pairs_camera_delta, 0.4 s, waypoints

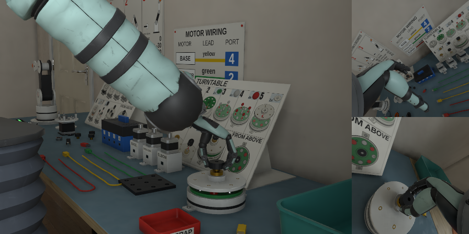R 94 107 879, 0 99 16, 96 5 -27, 29, tips 12 18 104, 20 60 106, 5 60 105. L -337 -300 1143, -1 99 15, -65 11 -76, 81, tips 13 10 103, 18 -89 104, 3 -90 105. Base. Camera 339, 0 -99 -16

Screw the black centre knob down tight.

R: position x=+0 y=+0 z=-1 rotation rx=+0.0 ry=-2.3 rz=-0.3 grip=-1 thumb thumb_x=+0 thumb_y=-1 thumb_z=+0 index index_x=+0 index_y=+1 index_z=+0 middle middle_x=+0 middle_y=+1 middle_z=+0 | L: position x=+0 y=+0 z=-1 rotation rx=+0.1 ry=+0.0 rz=-0.3 | base forward=+0 left=+0 turn_left=+0.1
